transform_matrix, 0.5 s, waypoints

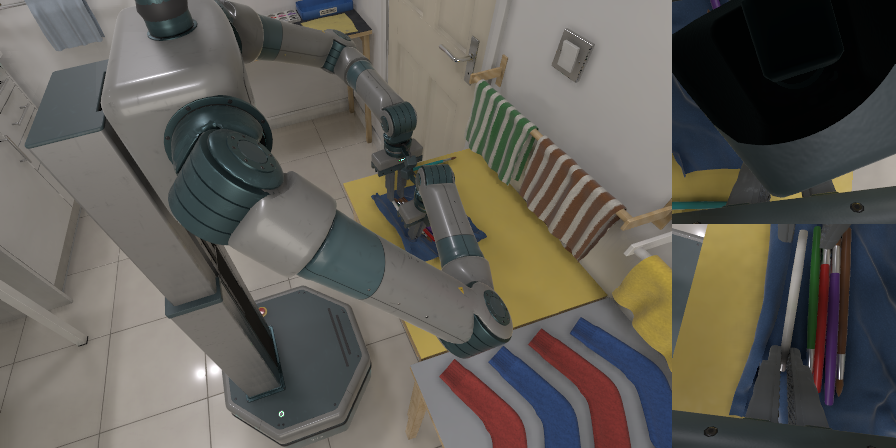R 463 -9 790, -2 21 -98, 99 12 1, 8. L 450 104 843, 0 0 -100, -99 -11 0, 21. Base. Camera 132 -585 1641, 12 63 -77, 95 -30 -9
right matrix: -0.121 0.993 -0.018 0.463 0.970 0.122 0.209 -0.009 0.210 0.008 -0.978 0.790; gripper: 0.008
left matrix: 0.112 -0.994 -0.001 0.450 -0.994 -0.112 0.003 0.104 -0.003 0.001 -1.000 0.843; gripper: 0.021
base: 0.000 0.000 0.000

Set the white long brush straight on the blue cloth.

right gripper: 0.006
left matrix: 0.120 -0.993 0.000 0.451 -0.993 -0.120 0.003 0.096 -0.003 0.000 -1.000 0.809
